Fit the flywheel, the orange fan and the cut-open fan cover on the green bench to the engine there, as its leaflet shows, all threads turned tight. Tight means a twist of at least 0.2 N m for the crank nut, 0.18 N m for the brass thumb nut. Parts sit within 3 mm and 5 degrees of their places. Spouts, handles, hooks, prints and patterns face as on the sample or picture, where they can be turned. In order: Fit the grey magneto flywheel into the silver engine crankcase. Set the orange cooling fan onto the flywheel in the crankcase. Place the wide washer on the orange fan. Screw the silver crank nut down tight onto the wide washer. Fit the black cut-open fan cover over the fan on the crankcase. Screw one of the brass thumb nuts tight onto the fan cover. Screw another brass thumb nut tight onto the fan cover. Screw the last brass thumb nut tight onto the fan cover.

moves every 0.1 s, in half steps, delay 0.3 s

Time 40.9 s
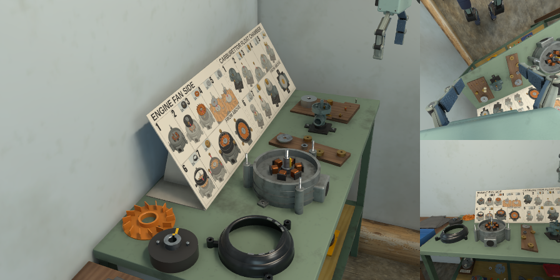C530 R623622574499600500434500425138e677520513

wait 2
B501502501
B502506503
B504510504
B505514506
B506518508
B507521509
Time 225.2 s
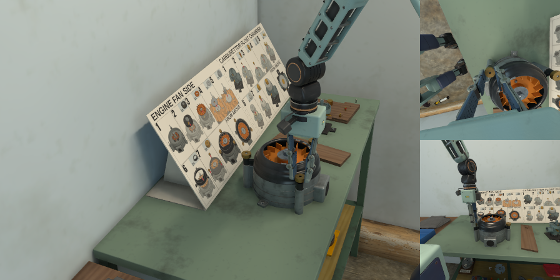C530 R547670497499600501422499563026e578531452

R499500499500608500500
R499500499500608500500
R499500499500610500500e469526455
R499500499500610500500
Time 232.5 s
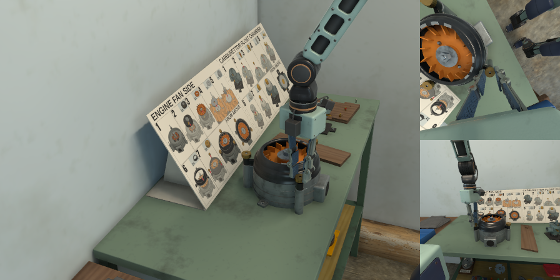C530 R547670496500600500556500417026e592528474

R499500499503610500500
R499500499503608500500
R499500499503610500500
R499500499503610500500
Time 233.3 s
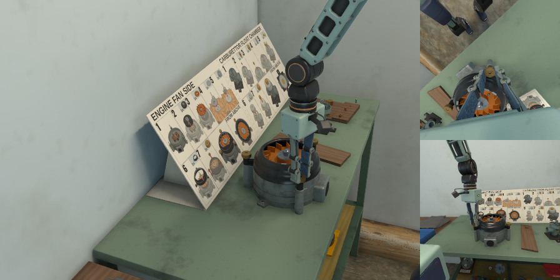C530 R547670496499600500418499443026e586528465

R499500499501608499500
R499500499501610499500
R499500499501610499500
R499500499501610499500
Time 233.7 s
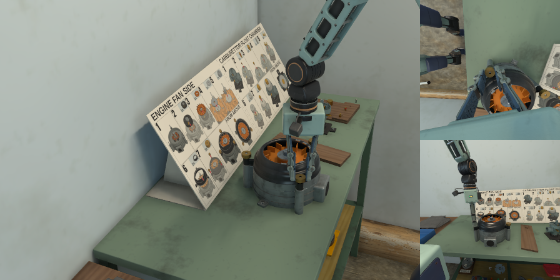C530 R547670496499600500402499522026e583529459

R499500499500608500500
R499500499500612500500
R499500499500612500500
R499500499500610500500
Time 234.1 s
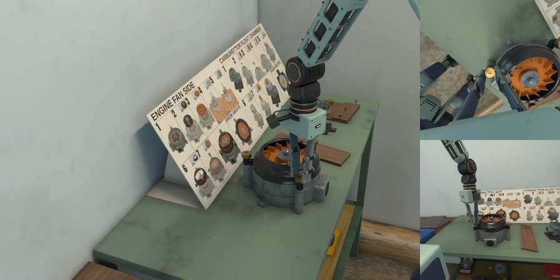C530 R547670496499600501450499587026e578531452

R499500499500610500500e466526452
R499500499500610500500
R499500499500610500500
R499500499500586500500
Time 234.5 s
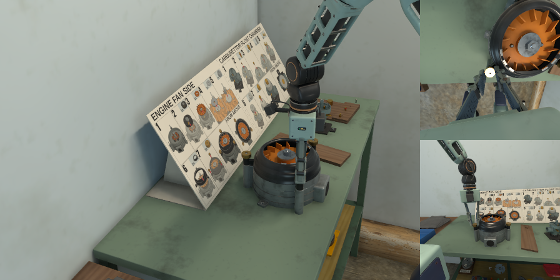C530 R547670496499600501540500592026e571535442

R499500499500540500500
hold
R499500499500500500500
hold
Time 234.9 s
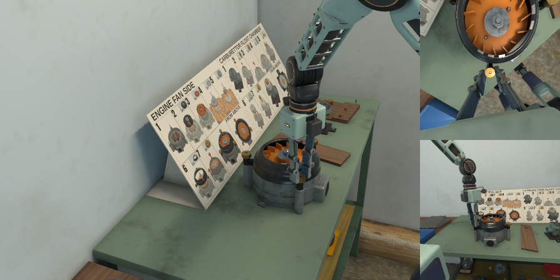C530 R547670496500600501589500545026e566540436

R499498499500500500510
R499494499500498500506
R500492500500474500500
R503496500500432500500
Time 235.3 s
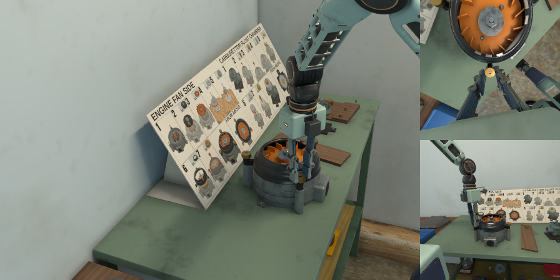C530 R547670496500600501590500543026e566540436

R501500501500402500500
R501500501500392500500
R500500500500390500500
R500500500499392499500
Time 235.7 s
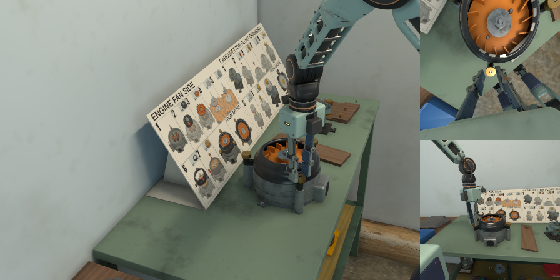C530 R547669496499600501578500563032e569537438

R500500500499390499500
R500498500500390500500
R501498499500392500500
R500500500500392500500
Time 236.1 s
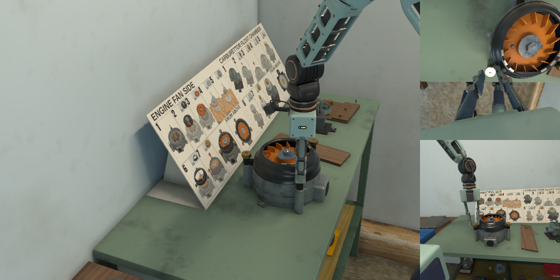C530 R547669496500600500508500600032e574533445

R500500500499392499500
R501500501499392499500
R500500500499392501500
R500500500499392501500
